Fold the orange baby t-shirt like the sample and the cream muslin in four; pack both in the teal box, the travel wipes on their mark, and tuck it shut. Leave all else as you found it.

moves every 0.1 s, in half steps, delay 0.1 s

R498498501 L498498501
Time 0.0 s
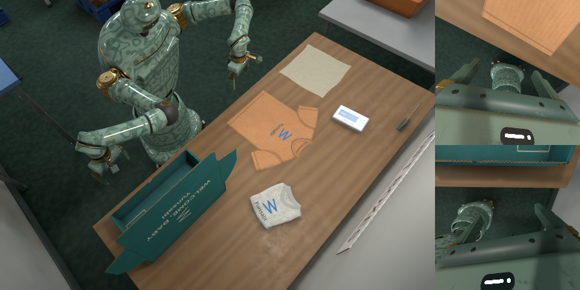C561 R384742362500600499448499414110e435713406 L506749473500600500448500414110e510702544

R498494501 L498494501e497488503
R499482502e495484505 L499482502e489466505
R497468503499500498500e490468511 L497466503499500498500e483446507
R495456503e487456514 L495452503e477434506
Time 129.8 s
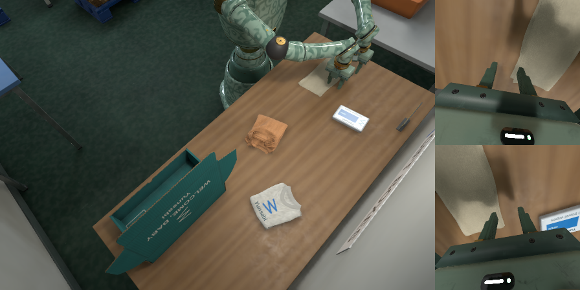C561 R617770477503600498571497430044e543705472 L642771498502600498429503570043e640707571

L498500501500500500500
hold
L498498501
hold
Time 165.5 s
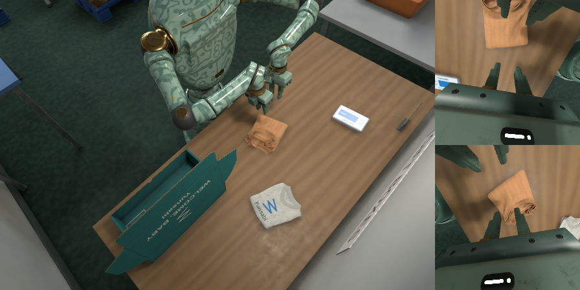C561 R528747429519598499569486429030e455704394 L544747445502598481429514569030e581689517

hold
R499500502500504500500 L502500499500504500500
R499502502502510499500 L503502497502510499500
R499504502502516501500 L506504492504516501500
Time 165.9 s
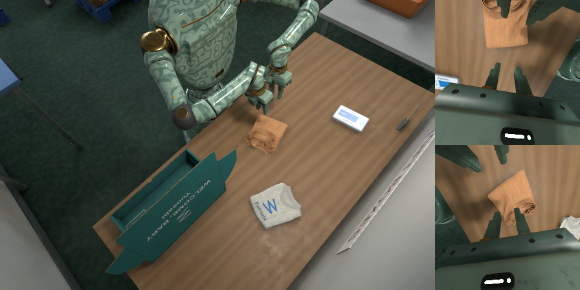C561 R528748429519598499568486428030e455704394 L544747445501598481429514569030e581689517

R497506503504520501500 L508506490504522501500
R497508505504526501500 L509510487505528503500
R498510507507530502500 L511510487505530503500
R498510507507530502500 L510512485504532501500
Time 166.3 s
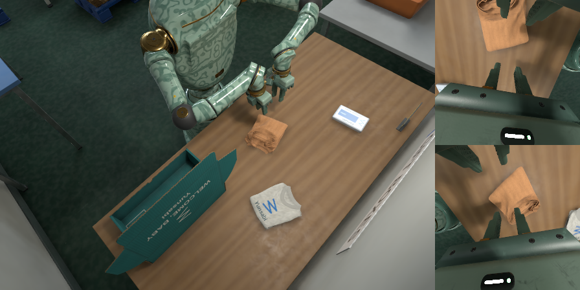C561 R527749430518598498557489418030e455703394 L546749443498599485441511580030e580692516

R500512506504530501503 L512512484504532501500
R500514506502530499500 L510514483502532501500
R500516508502532501500 L510516483502532499503
R502516508504532501500 L508516483502532499500
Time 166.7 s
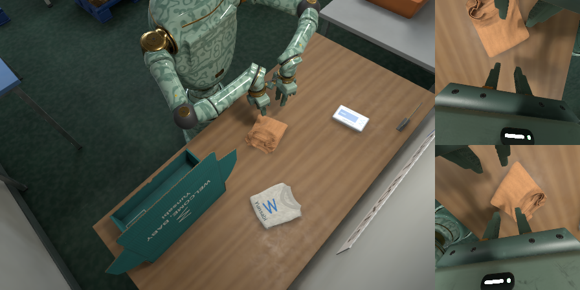C561 R527752431516599498537492407033e456703394 L549752439493599489462507592030e578695513

R502518508504532501500 L506518482502532501500
R502518508504530499500 L508518481502532499500
R504518509502530499504 L506518484502532499503
R504520509502532499500 L506518484502532499500
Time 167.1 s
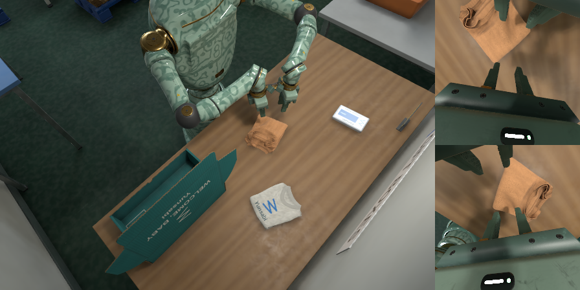C561 R528756432515599497513495401033e458704395 L550756436490599494485505599033e575699509

R504520509504532499500 L506520482502532499500
R504520507504530499500 L503520481502532499500
R504522507504530499500 L502522483501532498500
R506524509504532499500 L502524485501530498500
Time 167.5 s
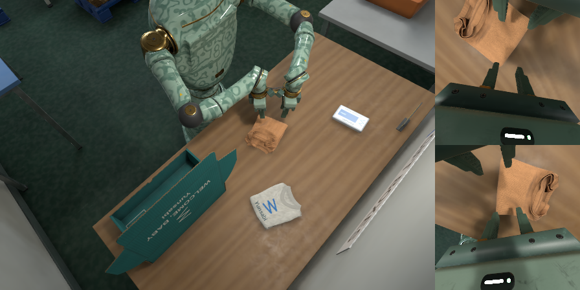C561 R529761434514599496490497401037e460705397 L552761432489599498510503599036e571703503

R506526509502530499503 L502526485501530498503
R506528509502528499500e509520510 L500526485502528499500
R506526507502524499500 L499526488502526499500
R503520505502518499500 L497520490501520498500
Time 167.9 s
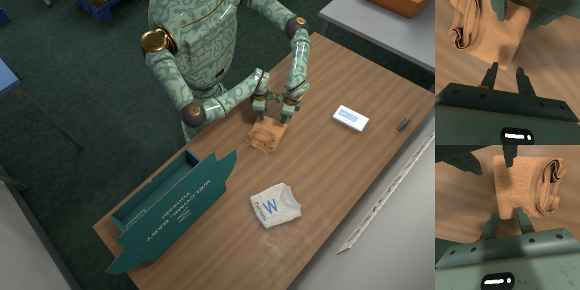C561 R530766436513599495468499405040e462708399 L552766428489599503532501595039e565706499

R501512504499512498500 L498512494499512498500
R501506504499506498500 L499506498
R501500502500502500500 L498502501500502500500
hold
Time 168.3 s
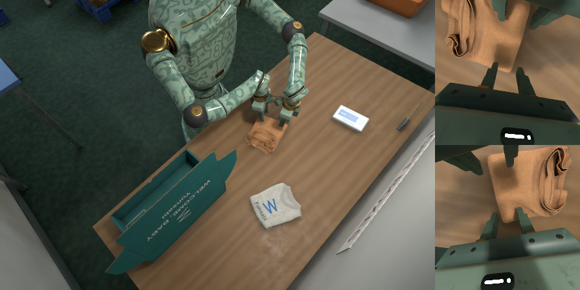C561 R531770437513599494458500409040e463710400 L552770427490599504542500591039e562708496

L500498500
L500498500
R499500502
R499502502 L499502502
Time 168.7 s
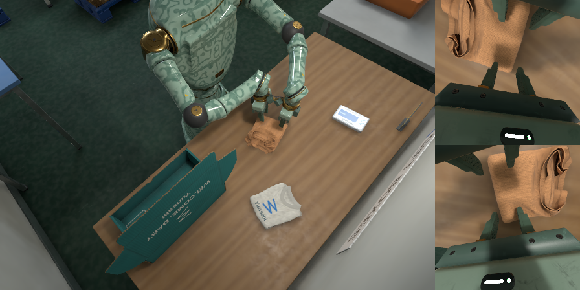C561 R531770436512599494458500409040e463710400 L552770427490599505542500591039e562708496

R499506504 L499506502
R499510504501500502500 L501510504498500499500
R500516506 L501514504
R500518506502500501500 L499518504499498498500
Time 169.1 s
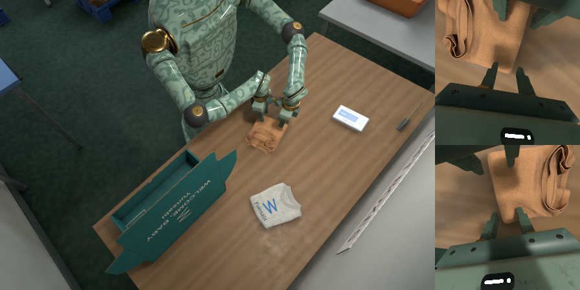C561 R531771437512599494458500409040e463711400 L552772427491600504542500591039e562709497

R499520504 L499520504499498498500
R498520501 L499522502499500498500
R498522501 L500522500
R498520501 L500520500
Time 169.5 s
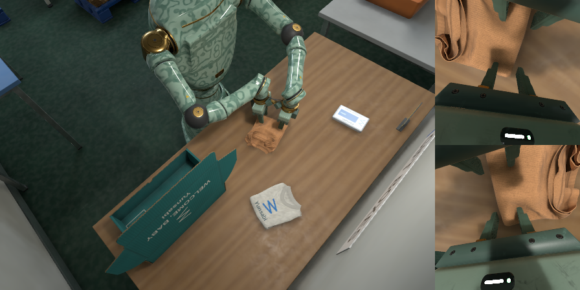C561 R531776438511599495458500409040e463713401 L552776428492600504542500591039e562712497

R500516500 L498516501
R500510500 L500512500
R499508502 L500508500
hold
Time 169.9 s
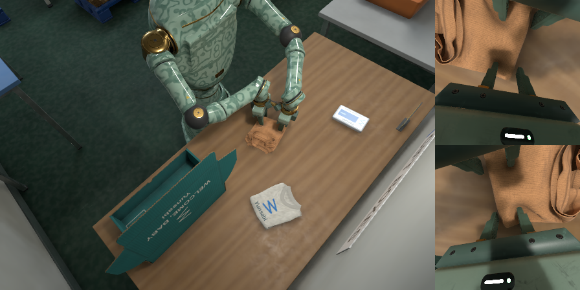C561 R531779438511599495458500409040e463716402 L552780428492600504542500591039e561714497

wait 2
R500502500
R499502498498500501496 L500502500496500501497
R499502496495500503500 L499502498490500503500
R499504496493500504496 L499504498489500505496
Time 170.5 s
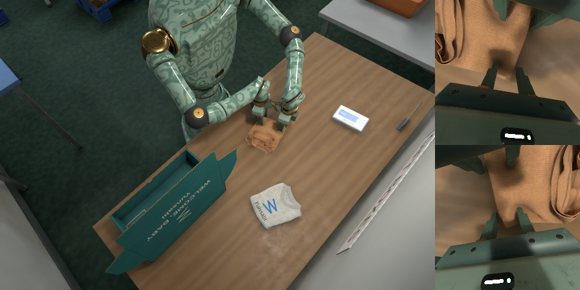C561 R531780438511599494458500409036e463716402 L552780428492600503542501591036e561714498

R499504496491502504500 L499502498489498507500
R497502497493502504494 L497502497489498505493
R497502497495502503500 L497500497489498505500
R497500497496500501496 L497500497493500504497
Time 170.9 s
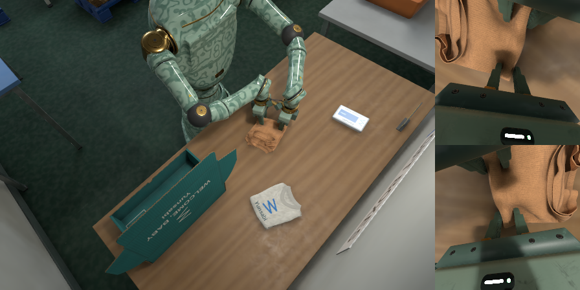C561 R531780437508599488457493410027e466715403 L552781427488599494541510591026e564716502

R497500497 L497500497
R497498495502500499496 L497500495500500500495
R497498495 L497498495501500498500
R499498496502500499500 L499498496503500497500
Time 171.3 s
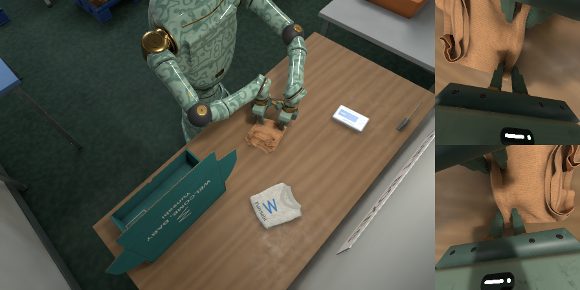C561 R530780436508599487457492410020e466714403 L551780426486599491540514590019e564717502

R499498498
hold
hold
hold
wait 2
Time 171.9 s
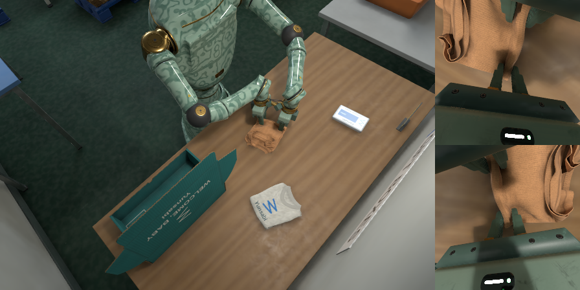C561 R530779435508599488457493410020e465714403 L551780426488599492541512591019e563716501

R498498501504500499500 L498496501502500499500
R498494499505498497495 L498492501504502499496
R498492499 L498490499506502498500
R498492499503500497500 L498490499508500498500
R499492498506500498500 L498490499507500496500
